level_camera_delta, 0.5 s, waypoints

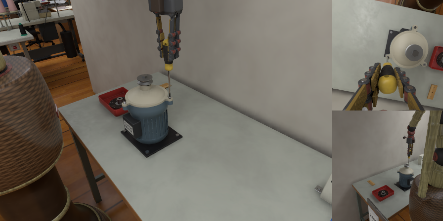R -6 255 723, 0 100 0, -79 1 61, 31. Base. Camera 623, -3 55 83, 100 5 0

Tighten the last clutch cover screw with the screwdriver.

R499491499501500501469
